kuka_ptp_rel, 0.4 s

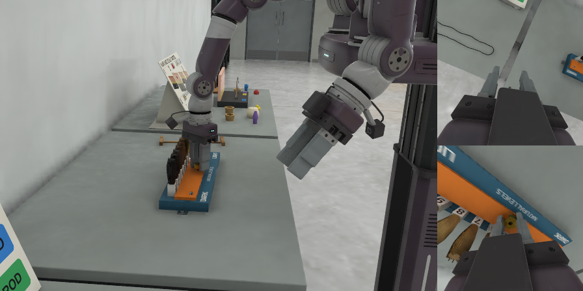R joints -25 79 10 70 0 22 157, 461 0 50, -1 -1 -100, -74 67 0, 28. L joints 77 42 17 126 -57 -41 -7, 254 485 234, 60 15 -78, 26 -97 1, 46. Torso joints 891. Base. Camera 327 1191 474, 7 -95 -29, -100 -8 3

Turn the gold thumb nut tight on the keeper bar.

R: PTP_REL {A1 0.18, A2 -0.28, A3 0.25, A4 0.37, A5 0.23, A6 -0.48, A7 0.03}
R: GRIP(42.8)
L: PTP_REL {A1 0.02, A2 -0.12, A3 0.08, A4 0.14, A5 0.10, A6 -0.08, A7 -0.17}
